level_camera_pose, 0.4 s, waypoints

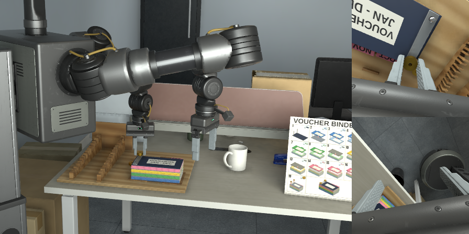R 104 495 1403, 0 100 0, -48 0 -88, 110. L -125 643 1789, 0 100 0, -100 0 -5, 25. Base. Camera 1489, 1 27 96, 100 -3 0
R526624601500600500452500412110 L469661697500600500400500495025 B500500500

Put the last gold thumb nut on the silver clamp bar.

L469661697500600500401500517015
